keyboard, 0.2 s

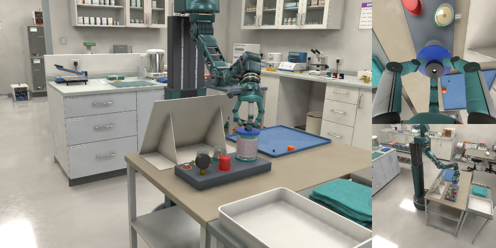R 242 327 1221, 0 100 0, 8 0 100, 44, tips 0 -29 152, 26 15 152, -26 15 152. Base. Camera 508, 0 26 97, 100 -1 0

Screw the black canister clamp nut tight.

> r1 q6 x14 thumb 0 10 0 index -9 -5 0 middle 8 -5 0
